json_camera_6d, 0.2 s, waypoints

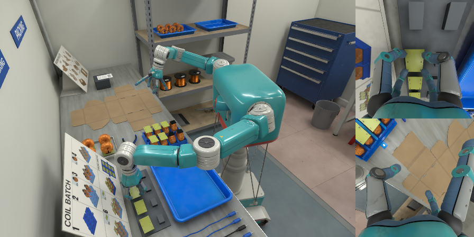R -155 -175 1276, -32 85 42, -41 -53 74, 75, tips 0 -44 123, 96 0 108, 0 44 123, -96 0 108. L -182 303 915, 3 82 58, 34 -55 76, 46, tips 0 28 123, 31 0 123, 0 -31 124, -30 0 124. Base. Camera 1604, -2 -81 -58
{"right": {"position": [-0.155, -0.175, 1.276], "rotation": [-0.851, -0.066, -0.522, -0.415, -0.526, 0.743], "gripper": 0.075, "thumb": [0.000, -0.044, 0.123], "index": [0.096, 0.000, 0.108], "middle": [0.000, 0.044, 0.123], "ring": [-0.096, 0.000, 0.108]}, "left": {"position": [-0.182, 0.303, 0.915], "rotation": [-0.940, -0.176, 0.291, 0.339, -0.550, 0.763], "gripper": 0.046, "thumb": [0.000, 0.028, 0.123], "index": [0.031, 0.000, 0.123], "middle": [0.000, -0.031, 0.124], "ring": [-0.030, 0.000, 0.124]}, "base": [0.000, 0.000, 0.000]}

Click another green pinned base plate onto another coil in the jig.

{"right": {"position": [-0.155, -0.175, 1.276], "rotation": [-0.851, -0.066, -0.522, -0.415, -0.526, 0.743], "gripper": 0.076, "thumb": [0.000, -0.044, 0.123], "index": [0.096, 0.000, 0.108], "middle": [0.000, 0.044, 0.123], "ring": [-0.096, 0.000, 0.108]}, "left": {"position": [-0.182, 0.304, 0.915], "rotation": [-0.940, -0.176, 0.291, 0.339, -0.550, 0.763], "gripper": 0.031, "thumb": [0.000, 0.019, 0.120], "index": [0.018, 0.000, 0.119], "middle": [0.000, -0.017, 0.119], "ring": [-0.016, 0.000, 0.119]}, "base": [0.000, 0.000, 0.000]}
